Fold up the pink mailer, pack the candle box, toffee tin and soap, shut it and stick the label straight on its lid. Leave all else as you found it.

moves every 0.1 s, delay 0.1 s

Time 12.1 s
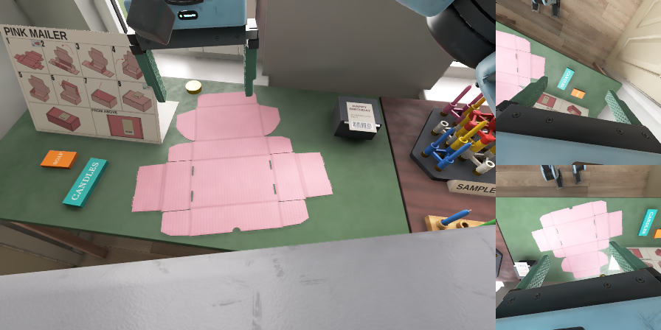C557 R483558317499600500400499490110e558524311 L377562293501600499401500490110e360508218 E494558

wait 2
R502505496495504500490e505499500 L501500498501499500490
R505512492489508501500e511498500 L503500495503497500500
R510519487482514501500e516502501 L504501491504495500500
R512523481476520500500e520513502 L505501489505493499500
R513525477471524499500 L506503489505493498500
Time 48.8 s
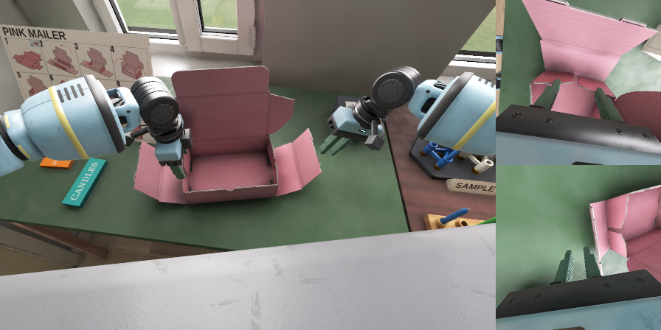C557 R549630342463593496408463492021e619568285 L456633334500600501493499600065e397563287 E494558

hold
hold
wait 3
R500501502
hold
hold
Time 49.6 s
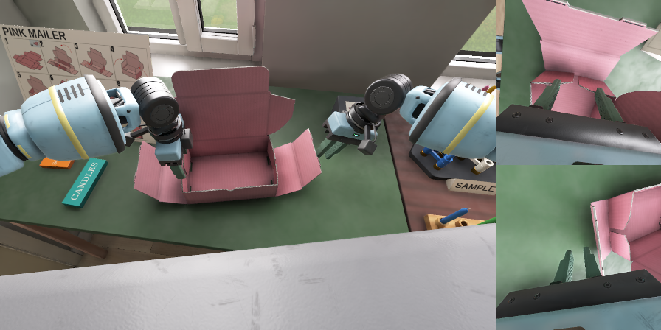C557 R548632343463593496407463492021e617569286 L456633334500600501493499600065e397563287 E494558

hold
R490499501500500495510
R481498501501500490520
R477497500501500492500
R476497500500500497519
R473498499500500503500e488501509
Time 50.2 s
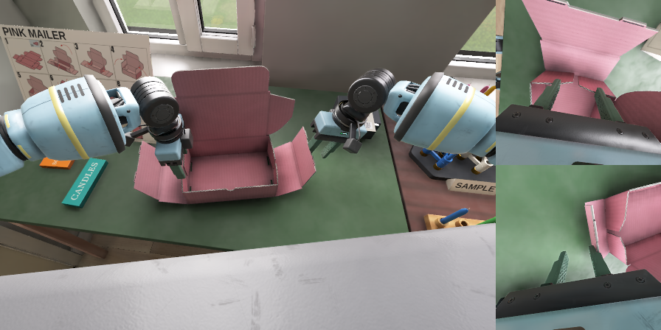C557 R542631343472596498404472492040e613569290 L456633335500600501493499600065e397563287 E494558

R472500498500500506524
R472500498499500507500
R472503498499500507512
R472505499499500506500
R473505499499500505481
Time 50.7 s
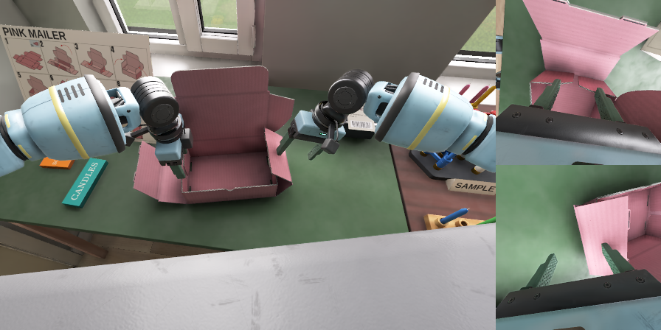C557 R527630341463593497407463492086e607572293 L456633335500600501493499600065e397563287 E494558

R476505499500500504500
R480505499500500503477
R480506500500500498500
R480509500500500493494
R487513500501500488500
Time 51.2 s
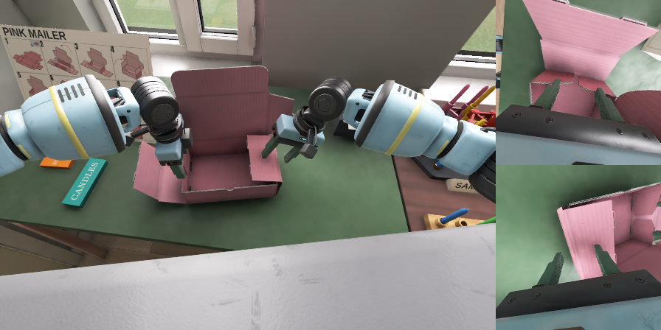C557 R514633340458591496409458492059e599576296 L456633335500600501493499600065e397563287 E494558

R496517501502500485494e479496512
R500515502503500487500
R502511503504501489500
R502510503505501490500
R501509503506501491494
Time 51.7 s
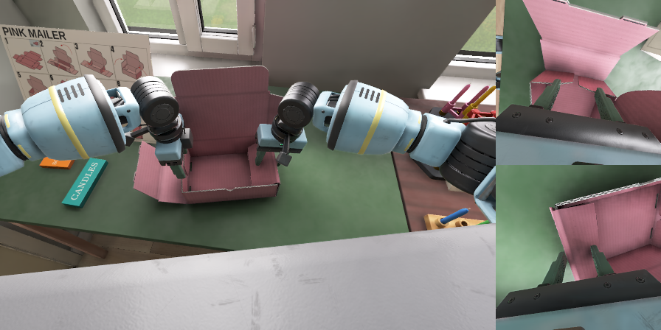C557 R511639340479598501403479491047e589575301 L456633335500600501493499600065e397563287 E494558

R501509503507501492500
R501508504508500493500
R501508504508500493500
R501508504509501494496
R501508503509501496500
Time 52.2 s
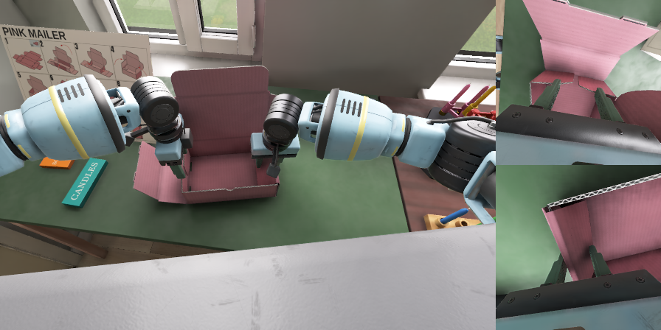C557 R512642342493599514401495491041e585575302 L456633335500600501493499600065e397563287 E494558

R501507503510500498500
R501506504510500499500
R502505504511500500495
R503505505514500500500e506503496
R503505505516500501490e507504495
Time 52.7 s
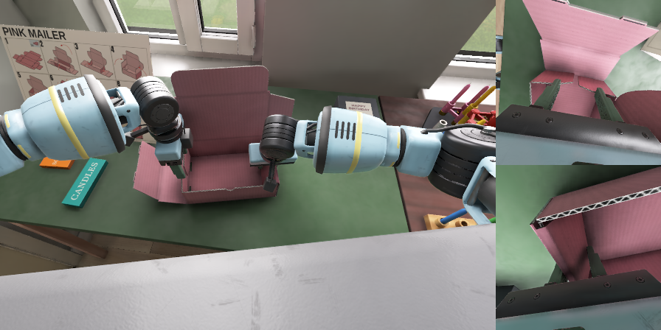C557 R512645343497594533400500491033e586577301 L456633335500600501493499600065e397563287 E494558

R504503505512500501500
R506504504507500500490
R508504504503501499490 L499508500
R508505503501501498490
R507505503500501498491
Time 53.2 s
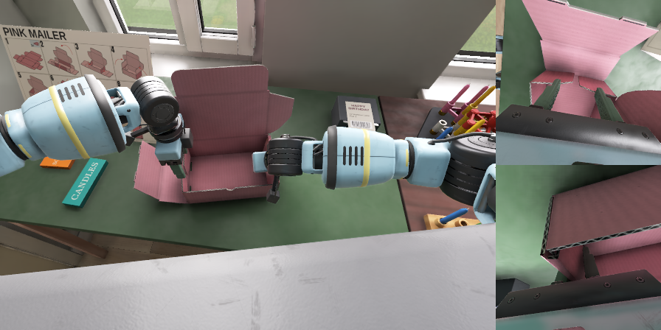C557 R513645345494587550400498491017e590579299 L456633335500600501493499600065e397563287 E494558

R504505502
R502505502500500498497
hold
hold
hold
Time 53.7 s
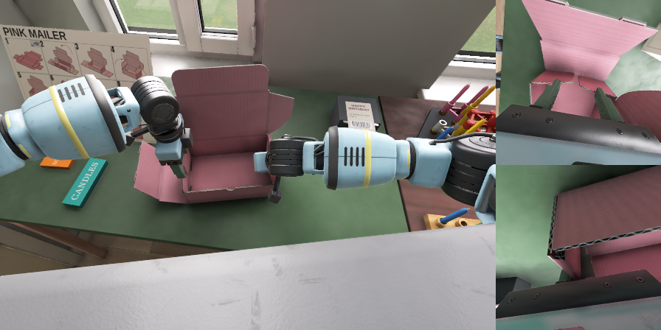C557 R514645345495586550400500491009e590579299 L456633335500600501493499600065e397563287 E494558

hold
R502509502
R502513502
R502517502
R502521502
R502524502499500500506
R502526502
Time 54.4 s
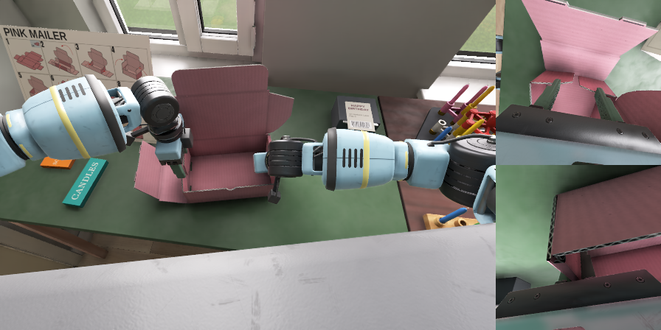C557 R514647345495586551400500490010e590579299 L456633335500600501493499600065e398563288 E494558

R502523502
R502522503
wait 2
R502514503501500499490 L498500500499499500485
R502507503 L497491499499496500460
R502506503 L494480499500490499462
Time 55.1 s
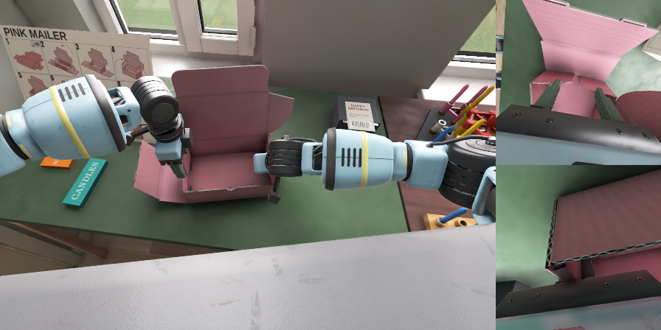C557 R514648345495587549400500490009e590580299 L456633334500600500493500600058e397563287 E494558

L491474498499483498500
L486481498498476497500
L482489499498470496500
L481494498498468495500e481497487
L480494499498468495500
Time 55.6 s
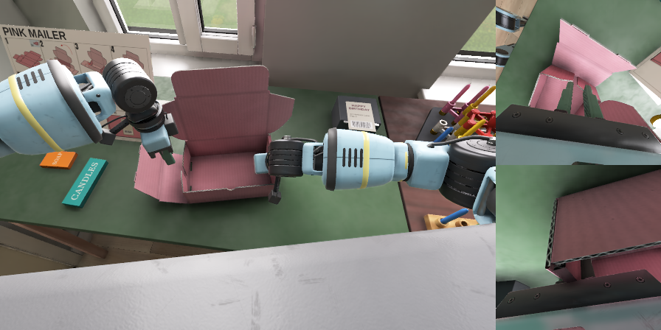C557 R515647345495587549400500490009e590580298 L450623333505600499458503591020e390560283 E494558

L480495499498468495500
L479495499497468495500
L477495498496469494500
L475495498495469492500
L471496498495469491500
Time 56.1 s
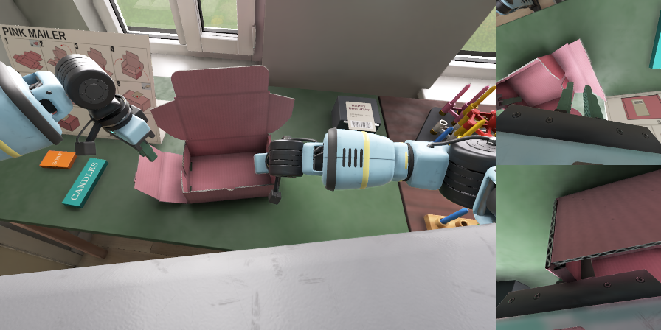C557 R515648345495587549400500490009e590580298 L439619332515599500415513551020e380559274 E494558

L470498498494471490500e479497476
Re499499501 L471503498494474489500
L474511498495477490500
L485525499496484492500
L496535501498491494500
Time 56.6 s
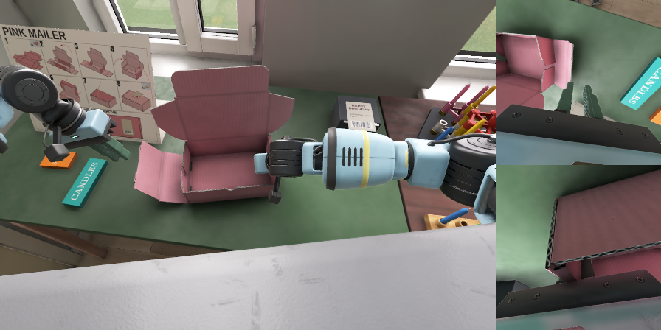C557 R515648345495587549400500490009e590579299 L424620330532595502405532500020e369559262 E494558

L504533501
L507523501
L505513501500500500500
hold
hold
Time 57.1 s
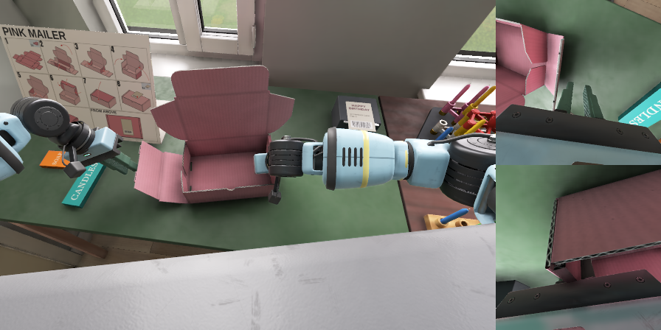C557 R515647345495587549400500490009e590579299 L424633330537593503408537491020e371565261 E494558

hold
hold
L501501501
hold
hold
L500501500
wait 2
L512498501499500506510
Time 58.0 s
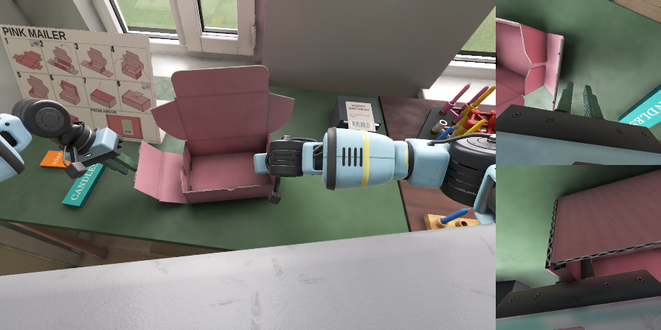C557 R515648345495587549400500490009e590579299 L424633330537593504408537491020e371566261 E494558

L524496502499499511520
L528495503
L525497502499500502523
L527498502500501497500e509501511
L528499503501500495524
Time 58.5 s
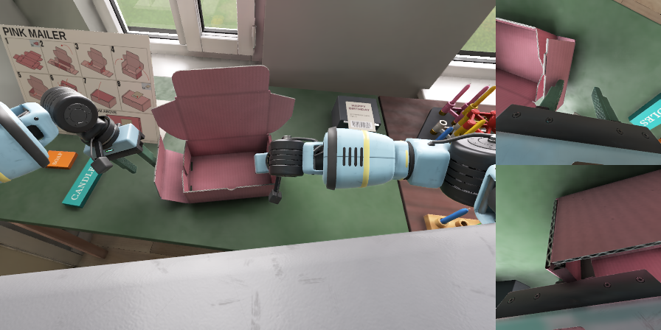C557 R515648345495587549400500490009e590579299 L436631331528596503405528490060e376565267 E494558

R501505501501501500500 L528500504501500493500
L528503504500500493511
L527505503500500494500
L526505503500500495481
L524505503501500495500
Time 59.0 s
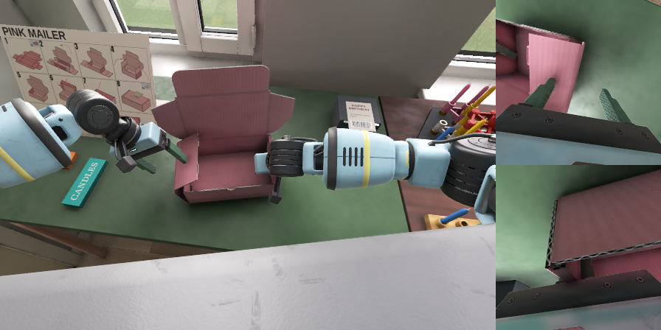C557 R515647345495587549400500490009e590579298 L451631332539592504409539490085e380568271 E494558

L521505503501500497473
L520506502500500502500
L520508502499500507494e518499517
L513513502498501512500e521496519
L505517501498500515494
